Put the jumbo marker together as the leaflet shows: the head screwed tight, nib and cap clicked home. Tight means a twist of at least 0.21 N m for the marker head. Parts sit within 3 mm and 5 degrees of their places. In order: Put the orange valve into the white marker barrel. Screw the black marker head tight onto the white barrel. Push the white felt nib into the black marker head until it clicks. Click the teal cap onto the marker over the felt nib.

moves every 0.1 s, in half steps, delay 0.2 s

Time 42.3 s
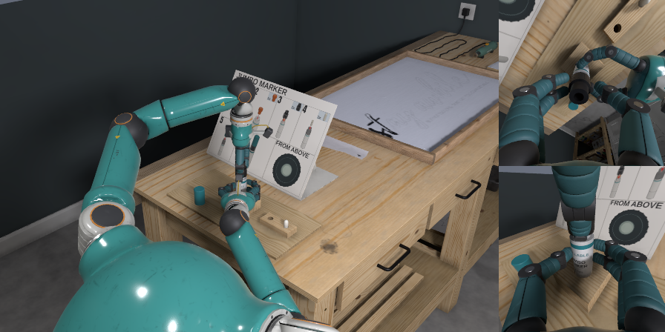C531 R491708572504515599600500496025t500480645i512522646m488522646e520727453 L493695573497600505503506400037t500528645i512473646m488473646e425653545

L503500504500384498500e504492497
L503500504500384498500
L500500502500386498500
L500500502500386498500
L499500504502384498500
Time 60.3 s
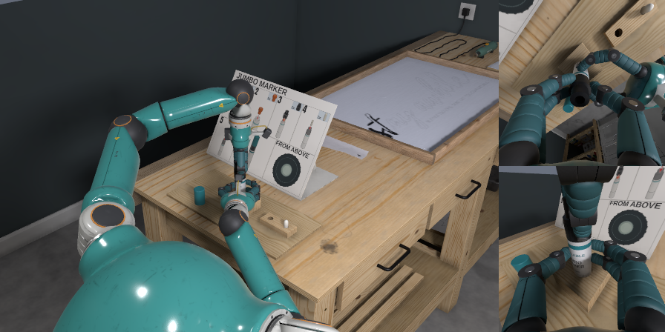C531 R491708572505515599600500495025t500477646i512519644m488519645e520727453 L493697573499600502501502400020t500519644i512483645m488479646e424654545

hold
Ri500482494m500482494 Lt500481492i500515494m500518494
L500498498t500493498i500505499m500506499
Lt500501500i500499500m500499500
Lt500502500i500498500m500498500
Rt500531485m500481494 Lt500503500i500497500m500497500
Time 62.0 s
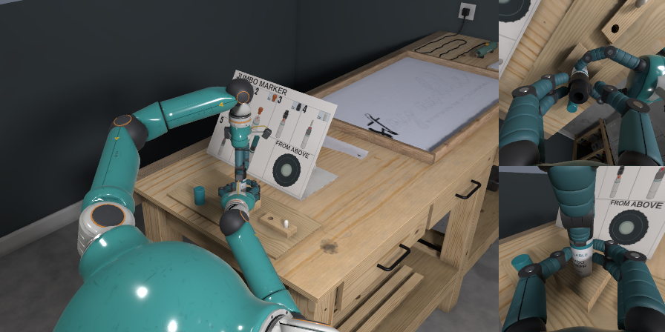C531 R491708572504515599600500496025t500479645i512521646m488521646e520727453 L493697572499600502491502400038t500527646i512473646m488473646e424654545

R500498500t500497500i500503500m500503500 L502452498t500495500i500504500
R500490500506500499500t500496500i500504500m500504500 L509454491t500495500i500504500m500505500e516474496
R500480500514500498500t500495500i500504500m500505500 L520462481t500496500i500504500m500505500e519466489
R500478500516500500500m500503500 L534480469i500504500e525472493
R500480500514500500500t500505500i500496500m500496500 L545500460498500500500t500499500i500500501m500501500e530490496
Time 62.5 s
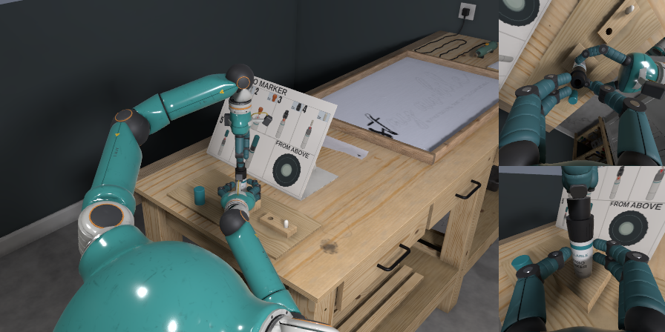C531 R491707572504514599600500496033t500475646i512525646m488525646e520727453 L494686572499600502491502400028t500522645i512477646m488477646e426649544

R500486500510500499500t500505500m500495500 L554522451t500494498i500504499m500504499e534504500
Rt500505500 L561538444t500499500i500502500m500501500
Rt500505500i500495500m500495500 L563552443498500498500t500496499i500504499m500503499
Rt500501500i500495500m500495500 L561558444t500502501i500501501m500500501
Rt500505498i500497499m500497499 L558562448
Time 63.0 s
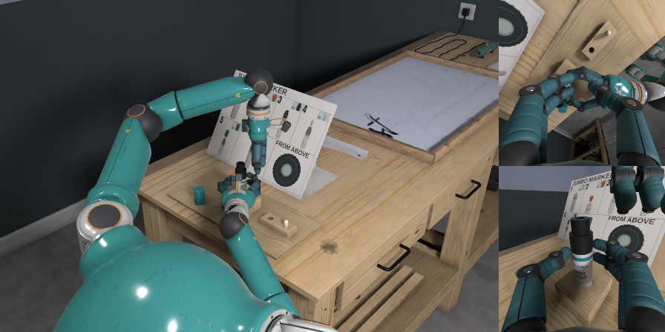C531 R491703572504503600600499496030t500476646i512523646m488524646e520728452 L506688560499600502491501400018t500517645i512481646m488482646e435647543

Rt500517493i500489496m500489496 L554564451
Rt500528487i500481492m500481492 L543564460498502498500
Rt500529486i500478491m500478491 L531556472
L514546486
L505534495
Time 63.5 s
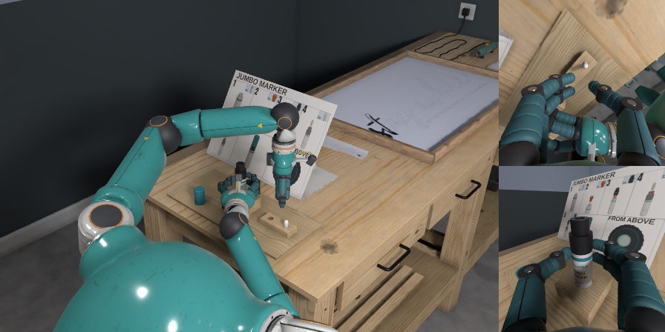C531 R491703572504503600600500496026t500478645i512521646m488522646e520728452 L521705546500600500490500400019t500519645i512482647m488482647e446654543

Rm500478492 L500518500
L500506500
hold
hold
L500516500500498502500
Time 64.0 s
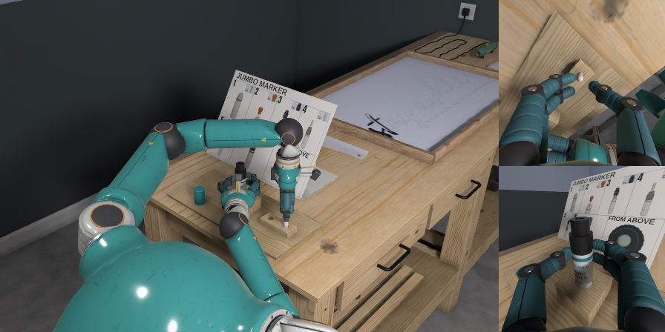C531 R491703572504503600600500496025t500479645i512521646m488521646e520728452 L523712544501600500490500400019t500519645i512482647m488482647e447658543

L500530500
L500536500
L500532500
L500520500
hold
hold
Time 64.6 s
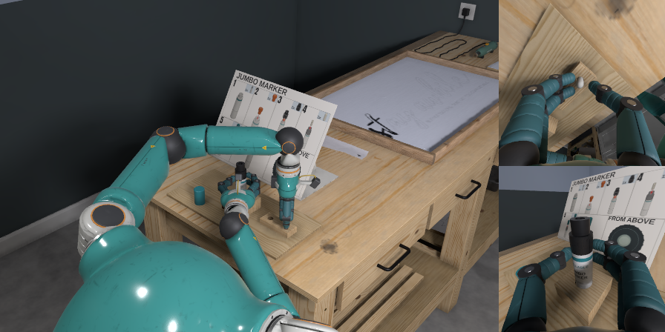C531 R491703572504503600600500496025t500479645i512521646m488521646e520728452 L523719544500600500491500400019t500519645i512482647m488482647e447662544

Lt500496500i500505500m500505500
Lt500495500i500506500m500506500
Lt500495500i500506500m500506500
Lt500495500i500506499m500506499
Lt500495500i500506499m500506499
Lt500495500i500506500m500506500
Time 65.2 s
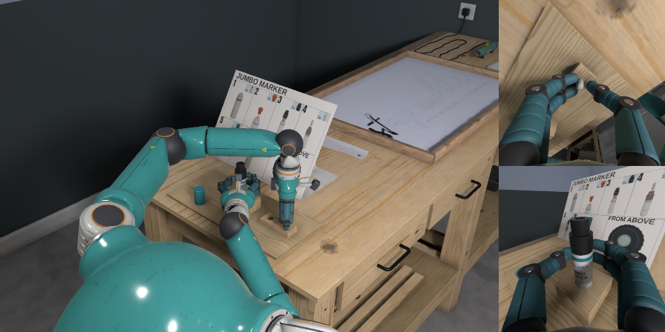C531 R491703572504503600600500496025t500479645i512521646m488521646e520728452 L523720544500600500491500400010t500514645i512487647m488487647e447662544

Lt500495500i500505500m500505500
Lt500499500i500501500m500501500
Lt500496498i500503498m500502498
Lt500494496i500504497m500504497
hold
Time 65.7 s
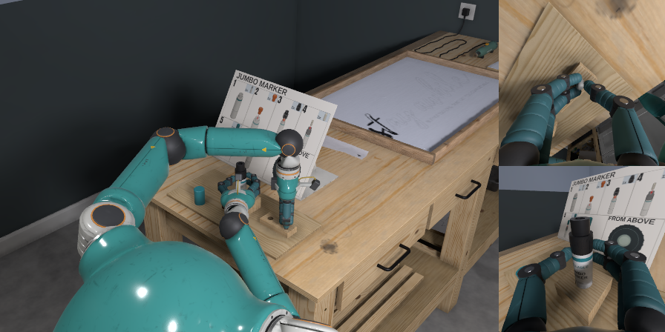C531 R491703572504503600600500496025t500479645i512521646m488521646e520728452 L523720544500600500491500400001t500510646i512492647m488492647e447662544

Lt500493497i500505498m500505498
Lt500494498
Lm500504499
Li500506498
L500498500
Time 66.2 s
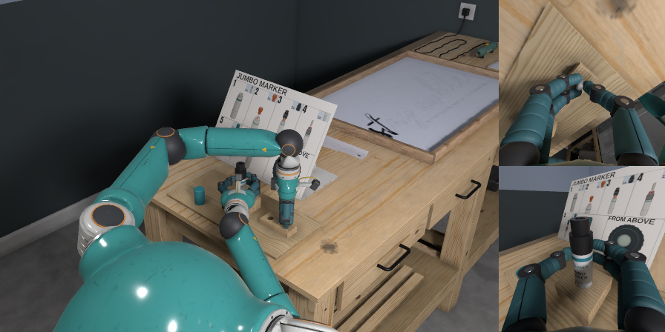C531 R491703572504503600600500496025t500479645i512521646m488521646e520728452 L523720544500600500491500400000t500509645i512492646m488493646e447662544

L500490500
L500482500
L500480500
L500478500
L500472502
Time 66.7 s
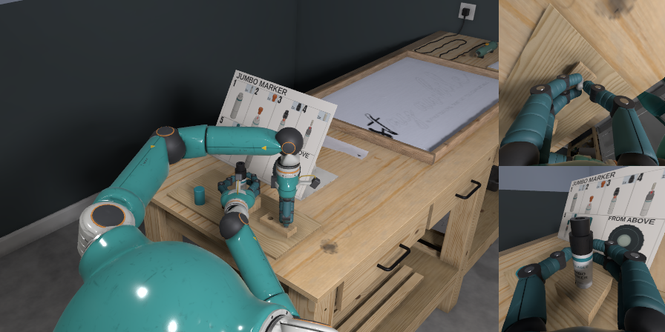C531 R491703572504503600600500496025t500479645i512521646m488521646e520728452 L523718544500600500491500400000t500509645i512492646m488493646e447661544

L498464502e496474497
L491448507
L482430516502500500500
L469424528502502502500
L459422538502502502500
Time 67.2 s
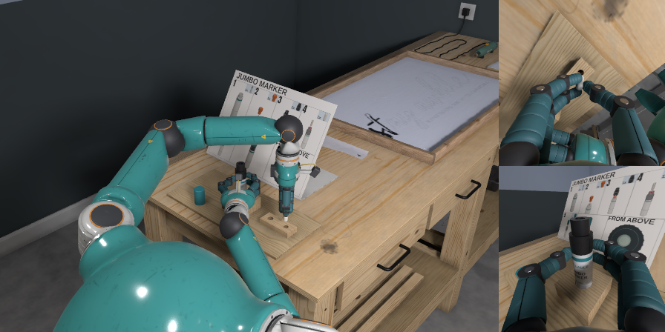C531 R491703572504503600600500496025t500479645i512521646m488521646e520728452 L522708545500600500491500400000t500509645i512492646m488493646e447655543

L449426545502502500500
L444434552502502500500
L439442556504502501500
L437450557
L439460556502502502500
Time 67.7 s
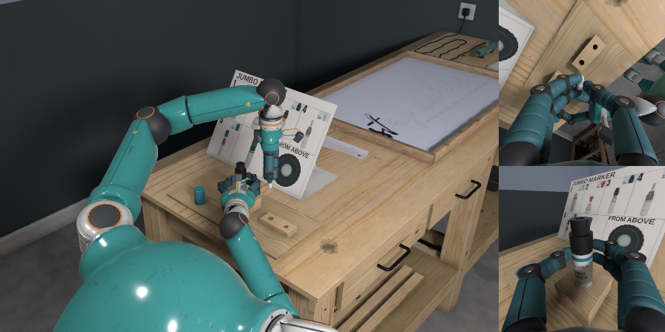C531 R491703572504503600600500496025t500479645i512521646m488522646e520728451 L511688555500600502490502401000t500509645i512492646m488493646e438647543

L444470552502502502500e465478495
L455482540e471478494
L467492528e477486495
L482510516
L493518509502500500500
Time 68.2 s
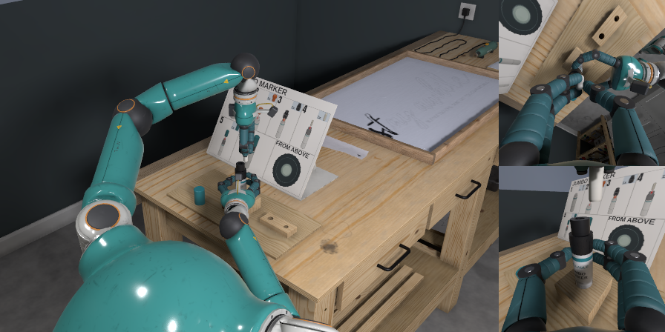C531 R491703572504503600600500496025t500479645i512521646m488522646e520728451 L495678570499600504488504401000t500509645i512492646m488493646e428642542

Rt500527488i500478491m500477491 L498516502
hold
hold
hold
L502500502500474500500
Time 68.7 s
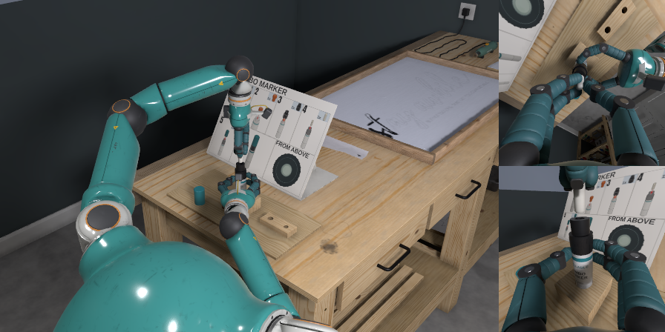C531 R491703572504503600600500496025t500479645i512521646m488521646e520728452 L493681572499600505488505401000t500509645i512492646m488493646e425642542

L503500504500444500500
L503500504500418502500
L503502504500402502500
L503502504500398500500
L503502504502400500500
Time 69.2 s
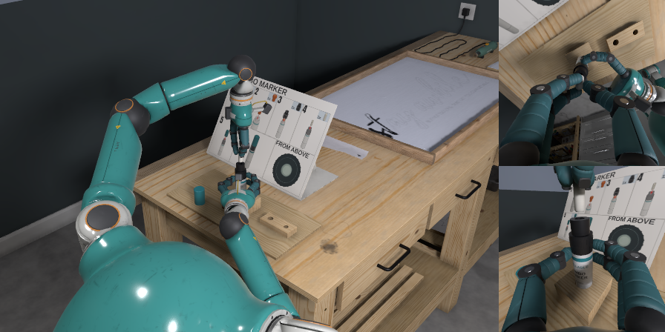C531 R491703572504503600600500496025t500479645i512521646m488521646e520728452 L493681572496600505535506406000t500509645i512492646m488493646e427642542

L503500504502420502500
L502500502500446502500
L500500500500472500500
hold
hold
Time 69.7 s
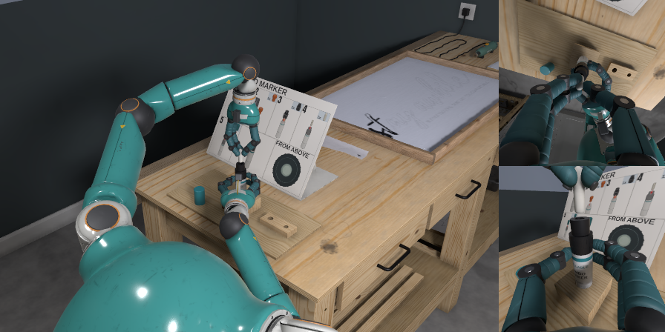C531 R491703572504503600600500496025t500479645i512521646m488521646e520728452 L494681573494600502588507452000t500509645i512492646m488493646e430642542

hold
L500508502e496498499
L500516502e494498499
L500518500502500498500
L500520500
L500514502500500500500
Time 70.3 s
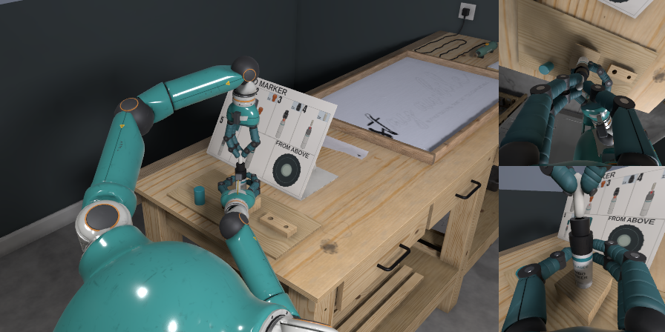C531 R491703572504503600600500496025t500479645i512521646m488521646e520728452 L493682573494600503588507453000t500509645i512492646m488493646e429641542

hold
L500500500
hold
Li500505498
Lt500497499i500502499m500501499
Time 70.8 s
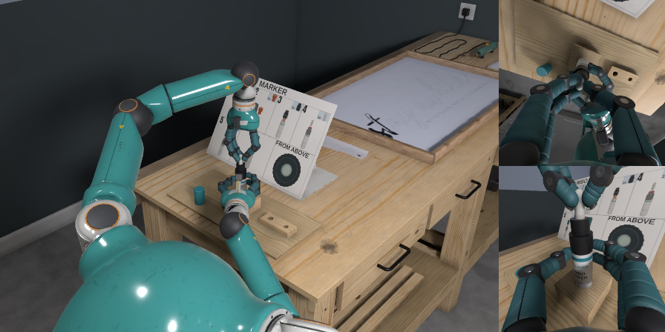C531 R491703572504503600600500496025t500479645i512521646m488521646e520728451 L494685573494600503588507453000t500509645i512492647m488493646e428642542

Lt500503500i500497500m500496500
Lt500506500i500493500m500492500
Lt500507500i500493500
Li500494500m500493501
hold
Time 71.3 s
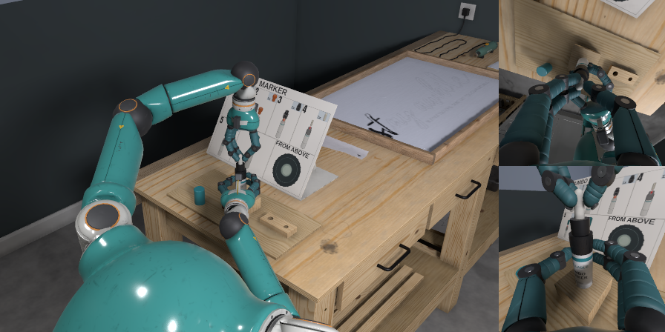C531 R491703572504503600600500496025t500479645i512521646m488521646e520728451 L493685573494600503588506453004t500511645i512490647m488490646e428642542

Li500499500m500499500
L500498500
L500486500497500496500i500501500
L498474502497500494500
L489472506497500494500
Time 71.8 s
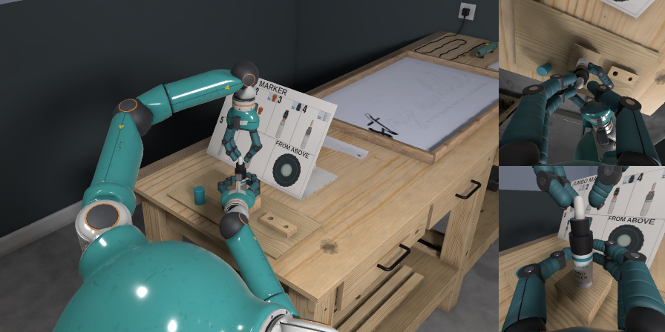C531 R491703572504503600600500496025t500479645i512521646m488521646e520728451 L493685573494600503588506453015t500517645i512484647m488484647e428642542

L479480511497500494500
L481494511
L487508506
L494516503
L498520502
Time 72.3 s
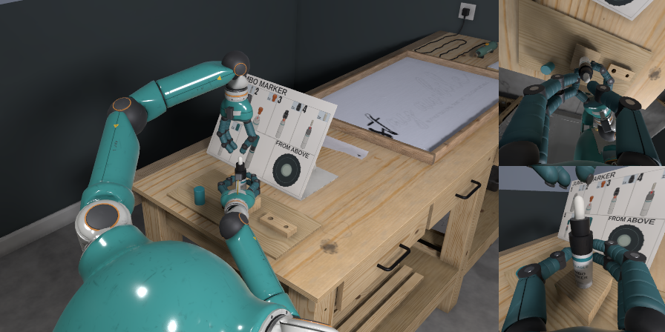C531 R491703572504503600600500496025t500479645i512521646m488521646e520728451 L490680575499600501588501453015t500517645i512485647m488485646e425641542

L500520502
L500520500
L500524500t500500501
L498528502t500501502
L497526504t500503502
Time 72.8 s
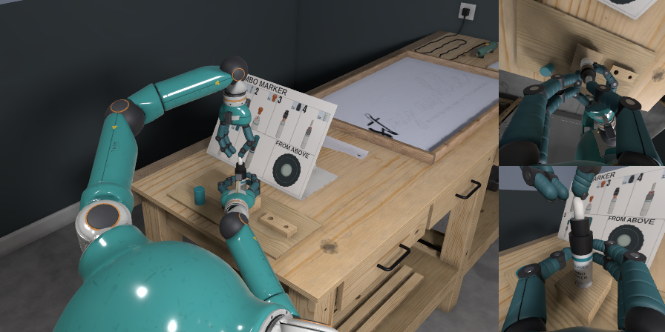C531 R491703572504503600600500496025t500479645i512521646m488521646e520728451 L490683575500600501588501453013t500515644i512485647m488485646e424643542

Lt500504503
R502502502 Lt500506503
Lt500507504
L495520505
L495506505t500508505
L496490503t500508505
L508480497t500507504
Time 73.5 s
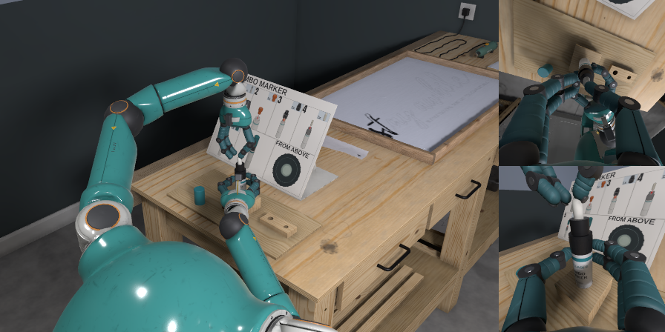C531 R491703572504503600600500496025t500479645i512520646m488521646e520728452 L490684575501600501588500453011t500513644i512485647m488485646e423643542

L519478491
L521496489t500498498
L515522492t500496497
L508536497
L502534502t500498499
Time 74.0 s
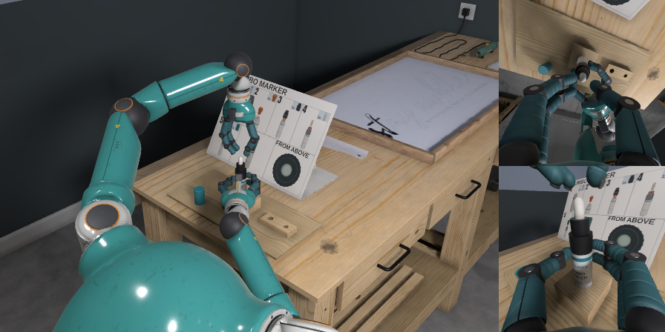C531 R491703572504503600600500496025t500479645i512521646m488521646e520728451 L493681574499600501588501453019t500521648i512485647m488485646e427642542

L500520502
hold
hold
Lt500494500i500505500m500504500
hold
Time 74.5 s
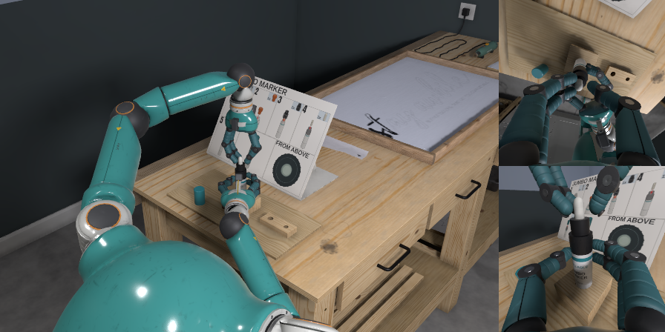C531 R491703572504503600600500496025t500479645i512521646m488521646e520728451 L494687573499600501588501453015t500517646i512485647m488485646e426644543

Lt500494500i500505500m500504500
Lt500494500i500505500m500505500
L500502500t500494500i500505500m500505500
Lt500499500i500505500m500501500
Lt500497498i500501499m500502499
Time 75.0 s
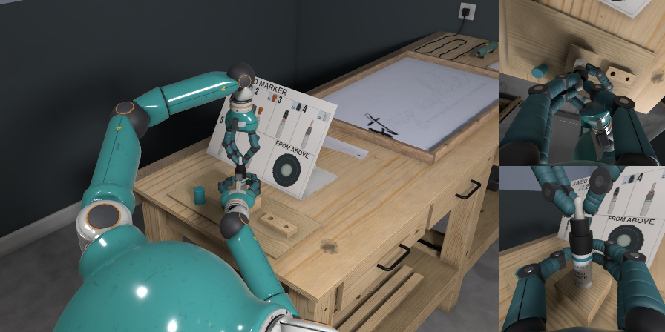C531 R491703572504503600600500496025t500479645i512521646m488521646e520728451 L494687573499600501588501453003t500509646i512491647m488489647e426644543

Lt500494497i500503498m500505498
hold
Lt500495498i500502499m500504499
L500500500
L500496500m500504498
L500494500
L500494500
L500492500i500503499
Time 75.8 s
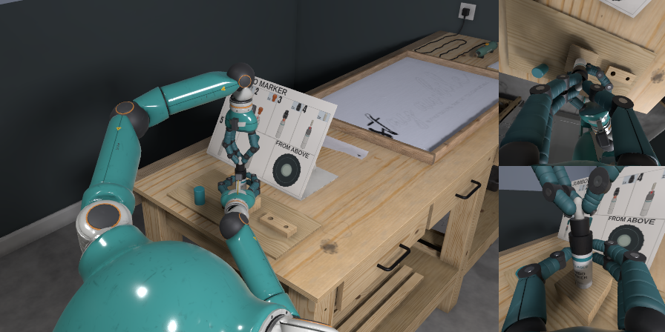C531 R491703572504503600600500496025t500479645i512521646m488521646e520728451 L493687573499600501588501453001t500508646i512492646m488489647e426644543

Lt500494498m500505498
Lt500494497i500504498m500506498
hold
Lt500494497
L500500500
L500504500
Rt500527489m500477490 Lt500497499i500502500m500503499
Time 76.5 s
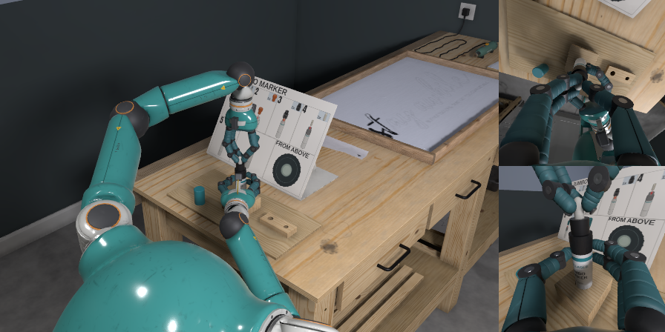C531 R491702572504503600600499496025t500479645i512521646m488521646e520728452 L494686573499600501588501453000t500508645i512493646m488489647e426644543

Lt500501500i500499500m500499500
Lt500502500i500498500m500498500
Lt500503500i500497500m500497500
Lt500504500i500496500m500496500
Lt500509500i500491500m500492500
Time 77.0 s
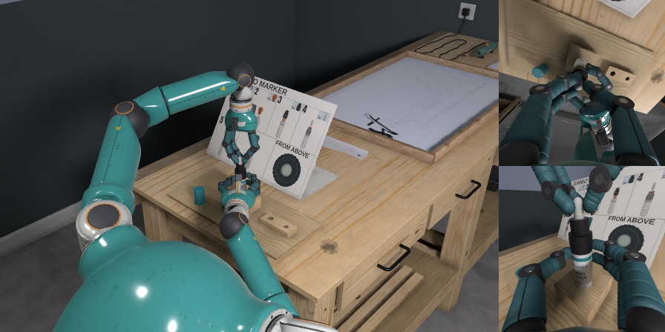C531 R491703572504503600600500496025t500478645i512520646m488521646e520728451 L494687573499600501588501453003t500510646i512492646m488488647e426644543

Lt500516500i500481500m500483500
Lt500519500i500479500m500482500
Li500485501m500488500
Li500493500
hold
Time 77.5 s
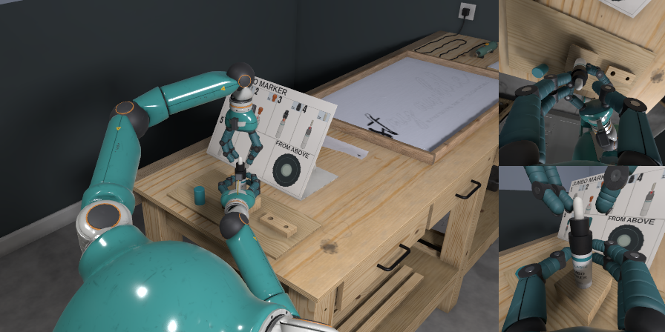C531 R491703572504503600600500496025t500478645i512520646m488521646e520728451 L493687573499600501588501453032t500524646i512476646m488474647e426644543

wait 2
L500498500
L500488500
L500474500
L494468503500502500500
L480470505500508500500
